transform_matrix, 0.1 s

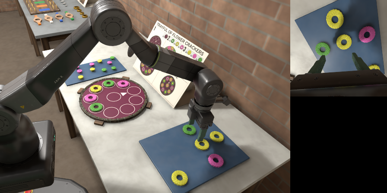R 712 -77 79, 0 0 -100, -4 -100 0, 78. Base. Camera 331 -606 739, 23 74 -63, 96 -26 4
matrix: 0.999 -0.037 -0.002 0.712 -0.037 -0.999 0.000 -0.077 -0.002 0.000 -1.000 0.079; gripper: 0.078
base: 0.000 0.000 0.000

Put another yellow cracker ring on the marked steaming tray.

matrix: 1.000 -0.018 0.000 0.737 -0.018 -1.000 -0.002 -0.097 0.000 0.002 -1.000 0.060
